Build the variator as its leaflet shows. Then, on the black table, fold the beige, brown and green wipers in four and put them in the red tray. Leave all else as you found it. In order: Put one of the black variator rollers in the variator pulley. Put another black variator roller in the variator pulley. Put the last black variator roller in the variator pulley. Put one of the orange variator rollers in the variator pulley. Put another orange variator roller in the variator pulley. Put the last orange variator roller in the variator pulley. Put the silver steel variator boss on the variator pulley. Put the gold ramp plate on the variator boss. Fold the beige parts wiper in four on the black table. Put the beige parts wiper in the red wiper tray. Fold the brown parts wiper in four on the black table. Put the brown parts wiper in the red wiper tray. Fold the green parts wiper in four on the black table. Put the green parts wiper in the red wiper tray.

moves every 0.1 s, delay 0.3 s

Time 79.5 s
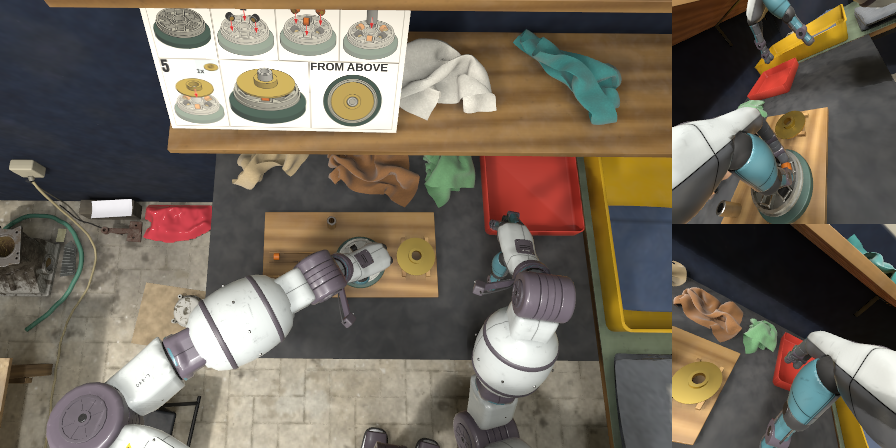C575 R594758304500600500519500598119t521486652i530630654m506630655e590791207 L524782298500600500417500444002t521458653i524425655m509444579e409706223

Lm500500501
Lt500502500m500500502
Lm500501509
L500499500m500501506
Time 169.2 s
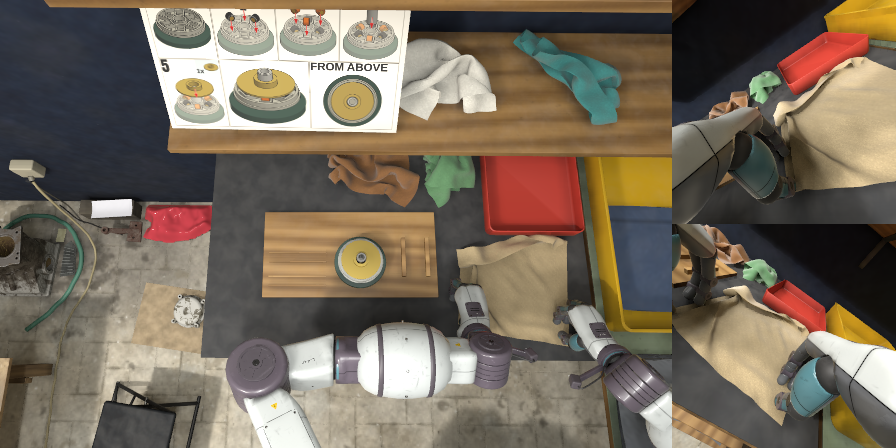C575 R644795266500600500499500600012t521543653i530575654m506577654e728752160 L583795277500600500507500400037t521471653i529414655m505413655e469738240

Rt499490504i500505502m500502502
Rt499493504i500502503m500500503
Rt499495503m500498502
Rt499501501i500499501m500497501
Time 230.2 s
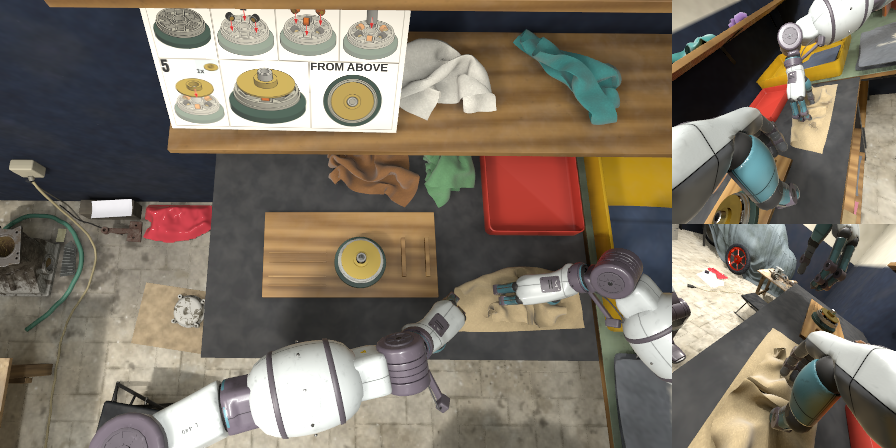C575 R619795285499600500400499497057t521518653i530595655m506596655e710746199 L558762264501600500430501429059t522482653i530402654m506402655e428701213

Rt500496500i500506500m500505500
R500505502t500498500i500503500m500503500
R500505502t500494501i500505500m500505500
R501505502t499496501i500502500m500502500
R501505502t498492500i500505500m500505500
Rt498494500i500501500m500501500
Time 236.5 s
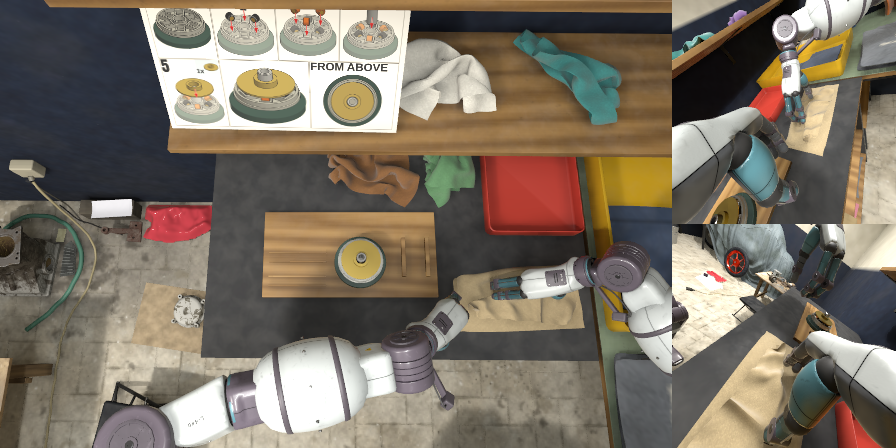C575 R620790287497600500400497497101t521498653i530620656m506619654e710743200 L561764265501600500430500428048t522476653i530406654m506408655e431703217

R510497501t500506501i500506499m500498500 L532521512501495500500t500501500i500501500m500501500
R509497501t501500500i500507498m499500500 L529520510501495500500t500496499i500503499m500502499
R507498501t500499500i500500499 L524519509501496500500t500499500i500501500m500501500e525516517
R506499501i500498499m500501500 L519518508501496500500m500501500e521513513
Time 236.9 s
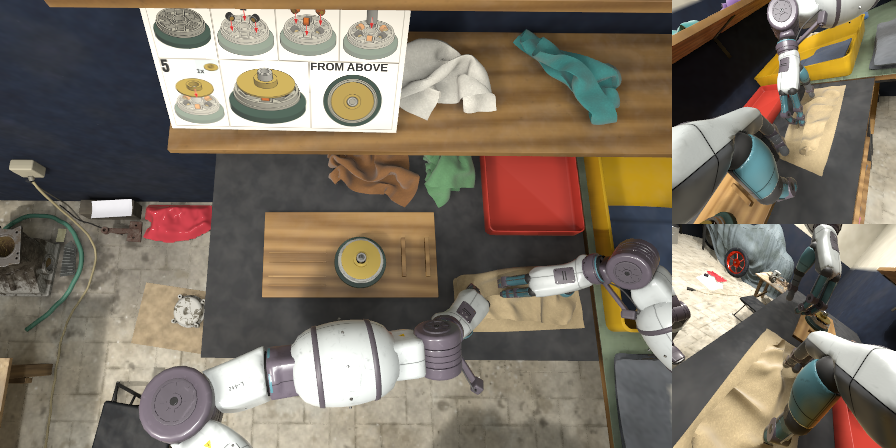C575 R624789288497600500400497497101t521498653i529619657m506619654e711742200 L575773271500600499435500424037t522471653i530414654m506413655e444711231

R504499500i500496499 L513517505501496500500t500496500i500502500m500502500e515511509
R502499500i500496500 L508516503501496500500t499500500i500499500m500499500
Rt500504500i500498501m500499500 L504515501500497500500m500499500
Rt500500499i500498500m500501500 L501514501m500499500
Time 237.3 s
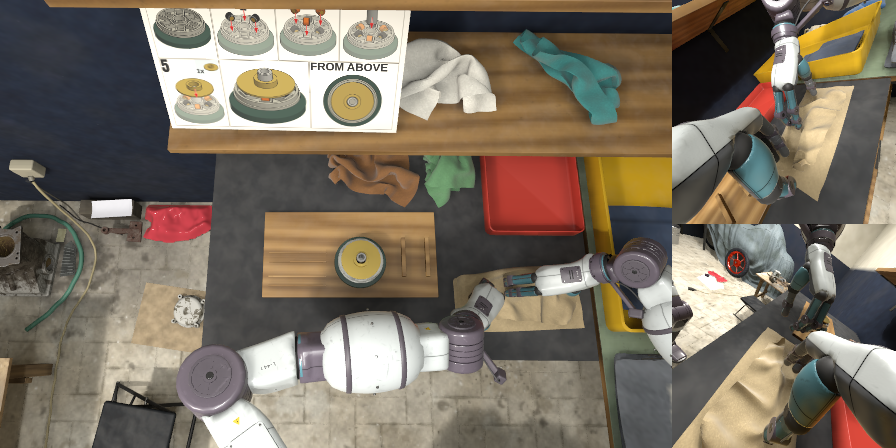C575 R627788289497600500400497497102t521498654i529623655m505618654e712742199 L585780275500600500440500420034t522470653i530415654m506415654e454718238

R500500500t500499500m500501500 L500514500t500501500
Rm500501500 L500513500
Rt500499500 L500511500
L500511499
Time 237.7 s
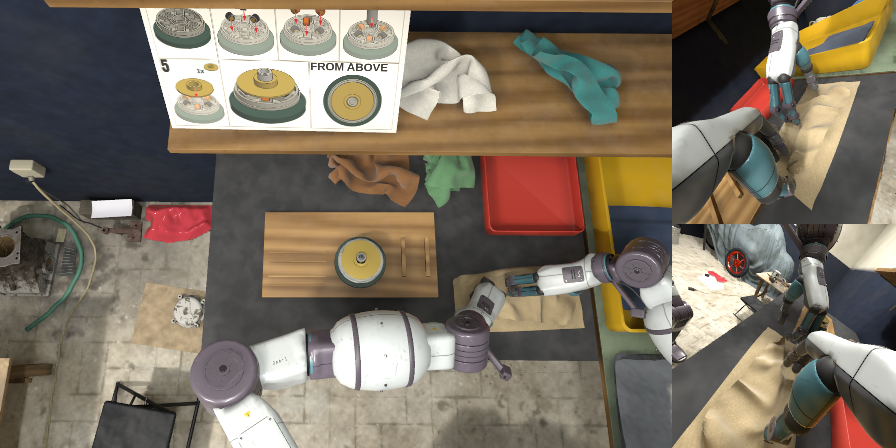C575 R628788289497600500400497497099t521500654i529619655m506618654e713742199 L587786276500600500443500418035t521470653i530414654m506414654e457722239

L500509499
L500506500
hold
L500502500
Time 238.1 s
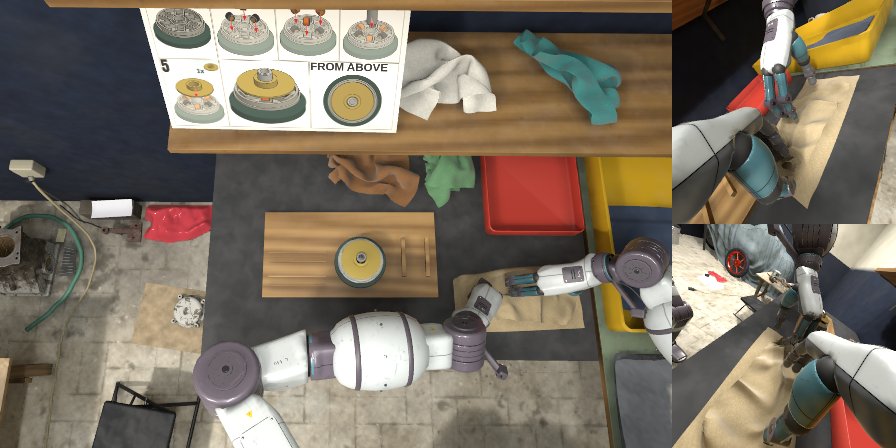C575 R628788289497600500400497497101t521498653i529618654m506619654e713742199 L587791276500600500443500418035t521470653i530414654m506414654e458724239

hold
hold
hold
L497499499500500502500
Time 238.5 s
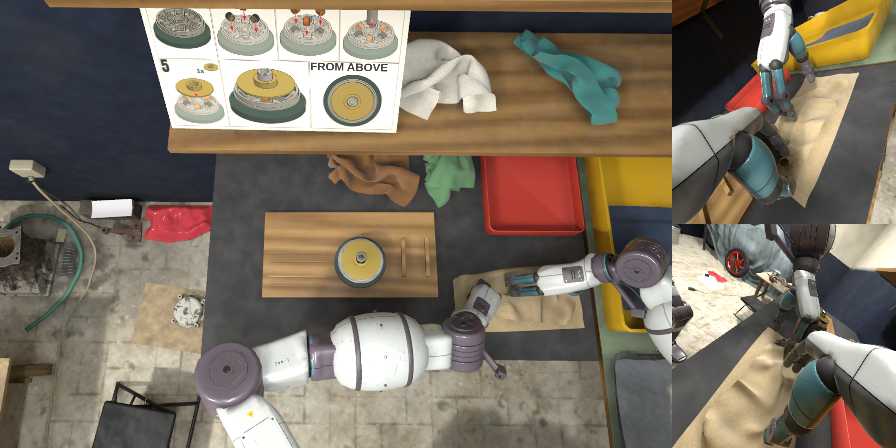C575 R628788289497600500400497497101t521498653i529618654m506619654e713742199 L587793276500600500443500418035t521470653i530414654m506414654e458725238

L495498497500500504500
L494498495500500507500
L494498494500500509500e509493509
L494499494500499511500e512493511
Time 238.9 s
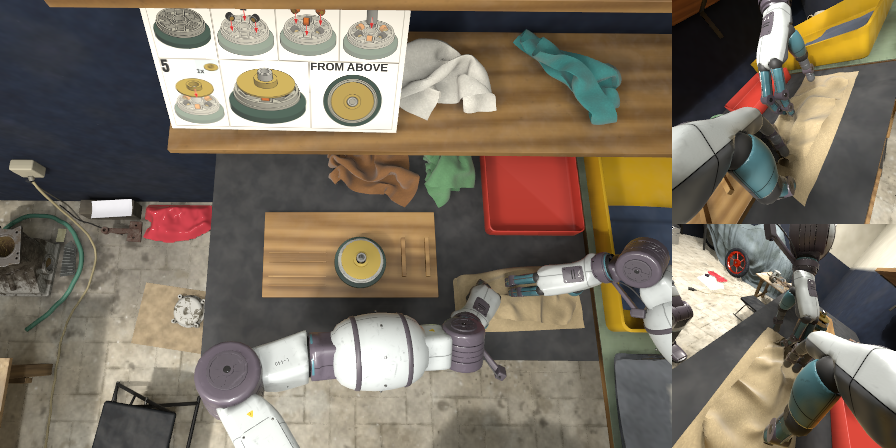C575 R628788289497600500400497497101t521498653i529618654m506619654e713742199 L586793275498600500443498418035t521470653i530414654m506414654e458725239

L495499495500499511500e514495511
L497501495500500509500e512498509
L498502497500500506500e509499507
L499503498
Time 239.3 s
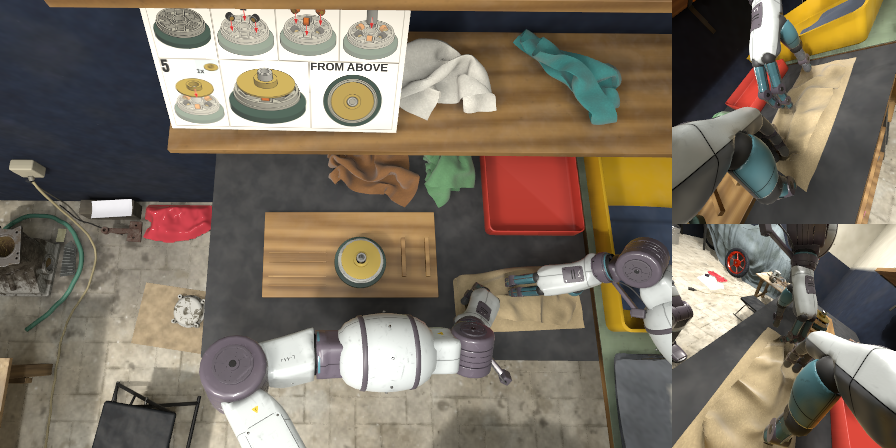C575 R628788289497600500400497497101t521498653i529618654m506619654e713741199 L583792273486599500444492417035t521470653i530414654m506414654e460723241

L500504499
L499504498
hold
L498501497
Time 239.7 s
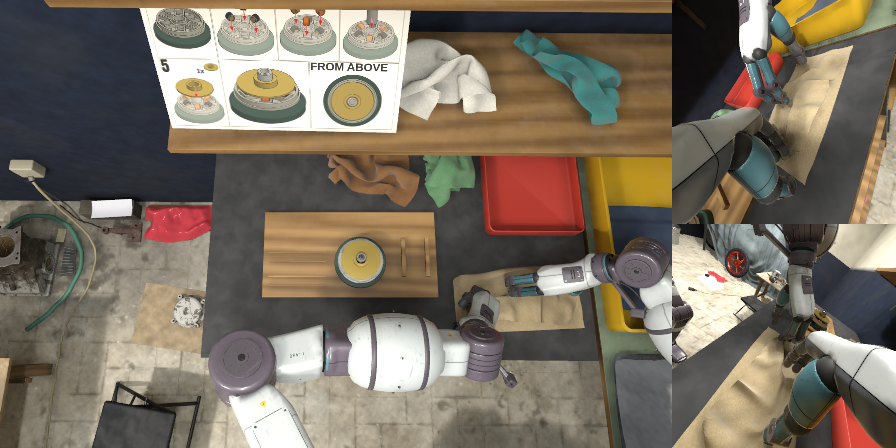C575 R628788289497600500400497497101t521498653i529618654m506619654e713742199 L582793272479598500445488417035t521470653i530414654m506414654e464723244

L498501496
L497501495
L497501495
L496500494
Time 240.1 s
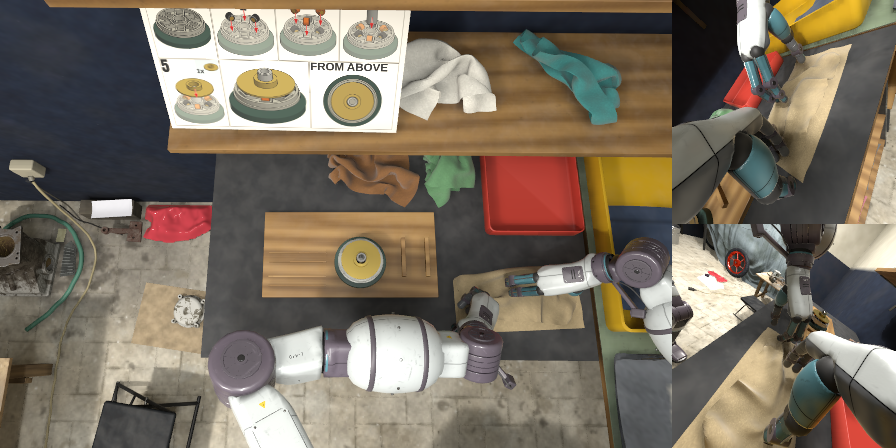C575 R628788289497600500400497497101t521498653i529618654m506619654e713741199 L582794271479598500445488417035t521470653i530414654m506414654e464723243

L496500493
L496500493i500501501
L496501493
L496500494
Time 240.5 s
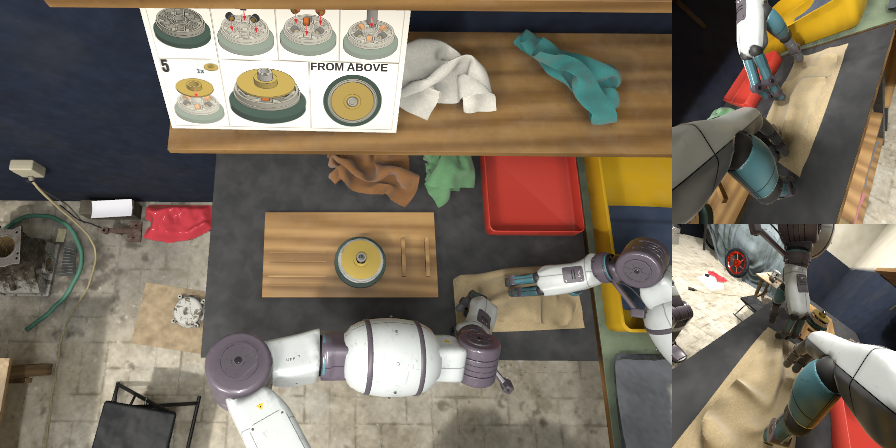C575 R628788289497600500400497497101t521498653i529618654m506619654e713742199 L581794269479598500445488417035t521470653i530414654m506414654e462723242

L497501494
Li500501499
L499501499
hold
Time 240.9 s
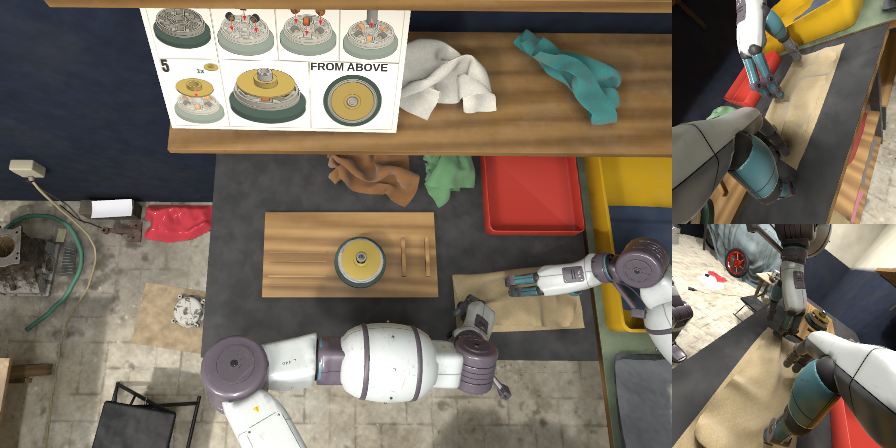C575 R628788289497600500400497497101t521498653i529618654m506619654e713742199 L579794266480598500445489417035t521470653i530414655m506414654e461724241

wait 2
R496501499 L500497500t500504500i500496500m500496500
R491501497 L500493500t500507500i500491500m500493500
R486502494 L500489500t500510500i500487500m500490500
R485503493e498501501 L500488500500501500500t500511500i500488500m500489500
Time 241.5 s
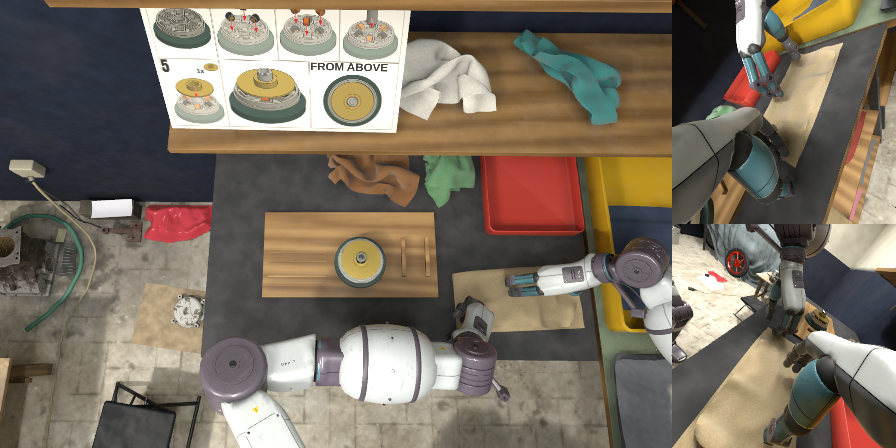C575 R628788289497600500400497497101t521498653i529618654m506619654e713742199 L579794266480598500445488417035t521470653i530415654m506414654e460724241

R487505494 L502489499501504499500t500512500i500490500m500489500
R490505496 L506490498502509498500t500512500i500490500m500489500e496491500
R493506498 L512492496503513497500t500512500i500490500m500489500
R494506498 L519493496503515496500t500512500i500489500m500488500
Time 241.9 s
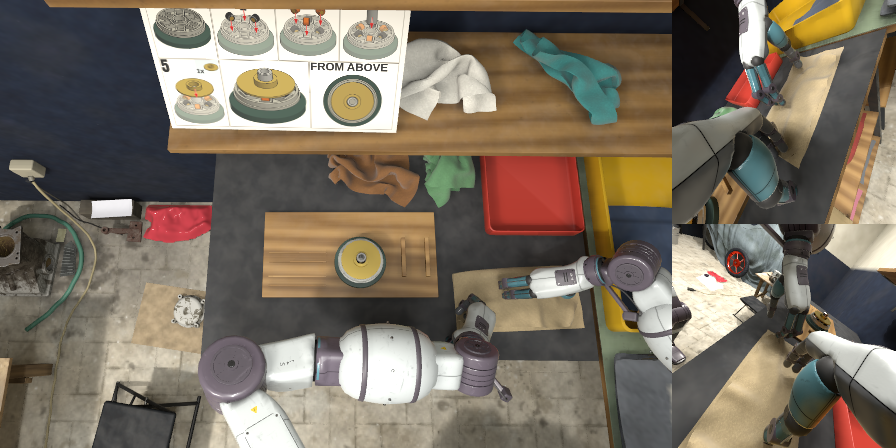C575 R623788287497600500400497497101t521498653i529618654m506619654e712742199 L579790266479598500445488418055t521479653i530403654m506404654e460722241

R496506499 L524495494503516495500t500512500i500489500m500488500
R497507499 L526496494503517495500i500492500m500491500
R498506500 L526498494502517496500
R499506499 L525499496502517496500i500498500e508498506
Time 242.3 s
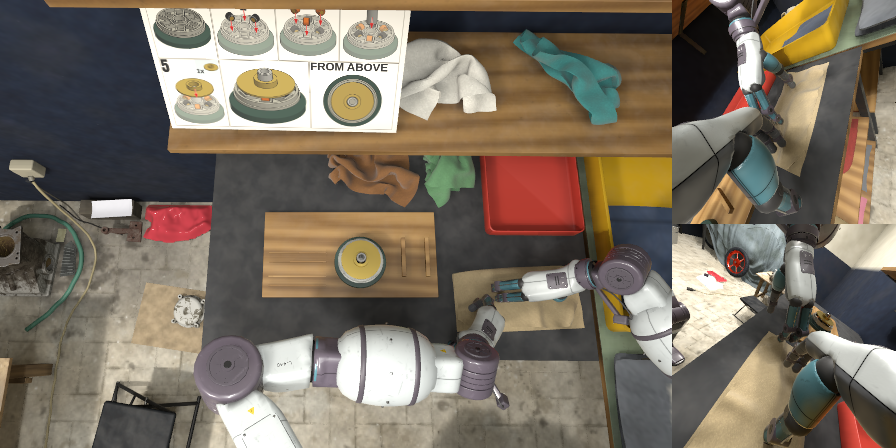C575 R620791286497600500400497497101t521498653i529618654m506619654e711743199 L583787265484598507432494427083t521494653i530390655m506390655e459720241

R499505499 L526500498501517497500e510495509
R500505500 L526500500500517498500e513493511
R500504500 L528500502499517498500e516494512
R500504500 L528501504499517498500e517493513
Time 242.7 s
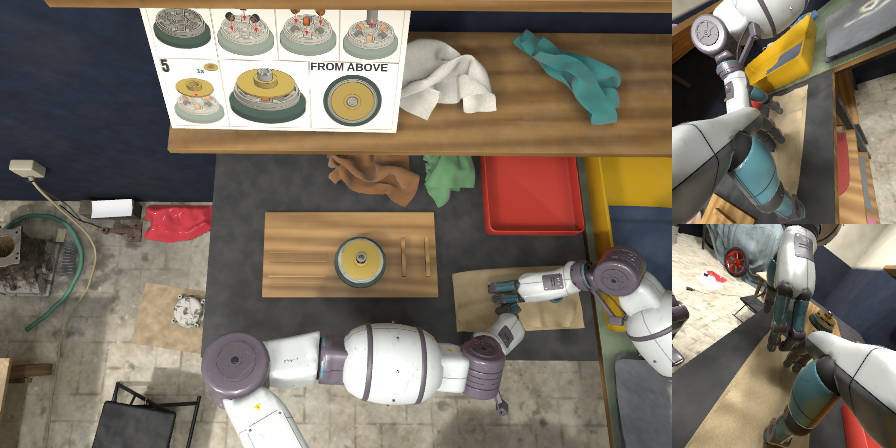C575 R619793285497600500400497497101t521498653i529618654m506619654e710745199 L594786263491599513417500445100t521502653i530382655m506382655e462720243

R500504500 L526502505500517498500
R500503500 L523502505500517498500
R500503500 L519502505500516498500
L516502506499514498500
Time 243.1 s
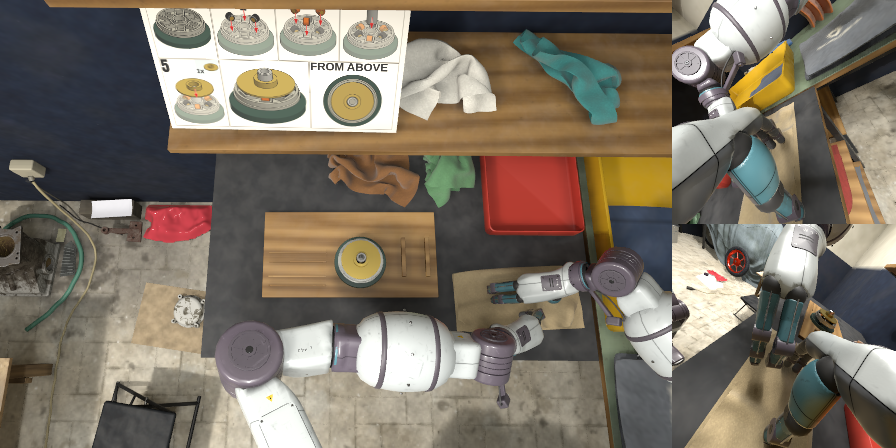C575 R619795285497600500400497497101t521498653i529618654m506619654e710745199 L605786263497599515406502466100t521502653i530381655m506381655e468718248

R500503502 L512503505499509499500
R501503505 L511503504
R501503507 L509504504
R501503508t498501500 L508505504
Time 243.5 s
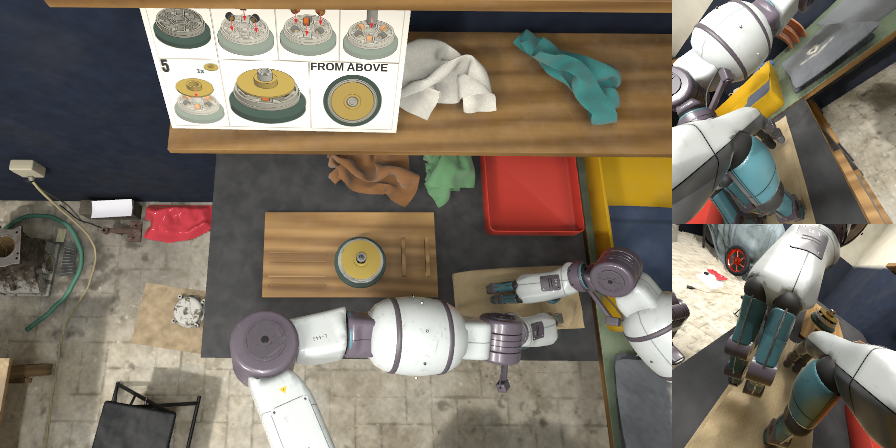C575 R619795285498600500400498497101t521497653i529618654m506619654e710745199 L614787265502599515401504488100t521502653i530381655m506381655e474714252

R501503508 L506506503
R501503507t497502500 L505507503
R500503505t496502500m500499500 L503508502
L501508501
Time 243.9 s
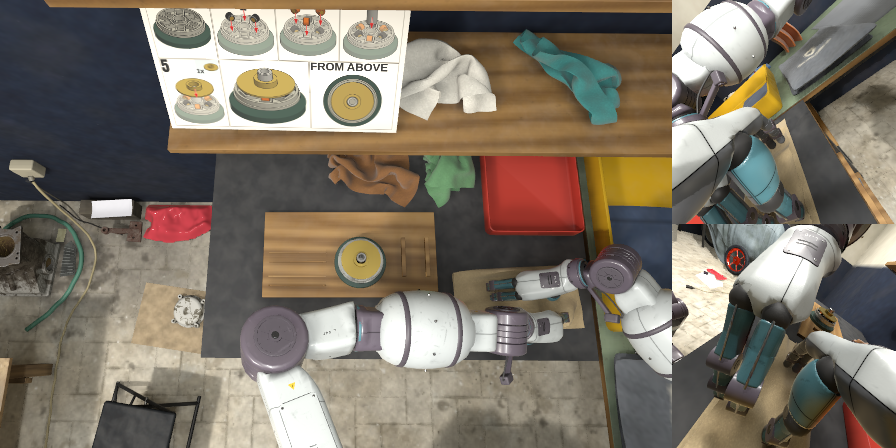C575 R619795288498600500400498498102t524497653i529618654m506619654e708745201 L618789267503599514400504491100t521502653i530381655m506381655e479715254

Rt495502500 L500509500
L500510501e501502500
L500509501
Rt496503500 L500507501
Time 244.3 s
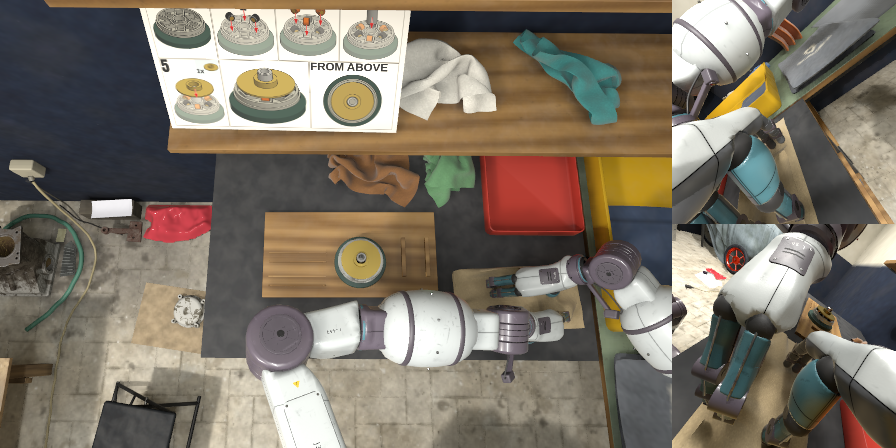C575 R619795289498600500400498498101t523497653i529618654m506619654e708745202 L619792267503599514400504491100t521502653i530381655m506381655e480717254

Rt496503501 L500506500
hold
Rt496503501
Lt501500500
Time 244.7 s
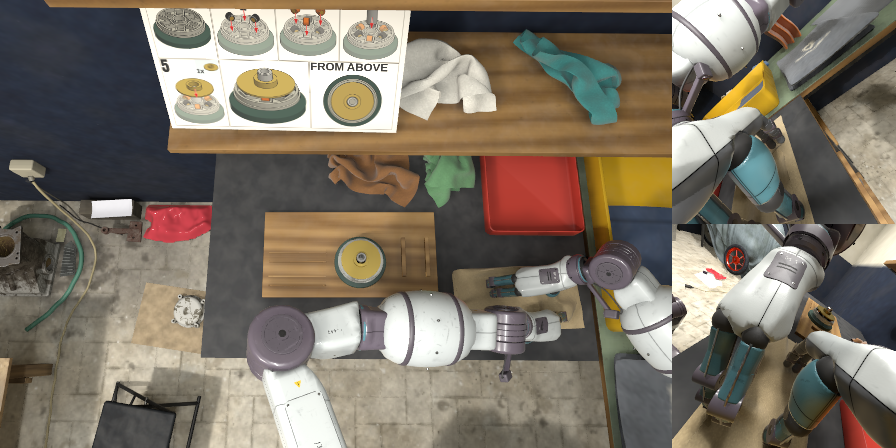C575 R619795289498600500400498498101t522497653i529618654m506618654e708745202 L619794267503599514400504491100t521502653i530381655m506381655e480718254

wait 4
Rt496502499 L500502501
hold
hold
hold
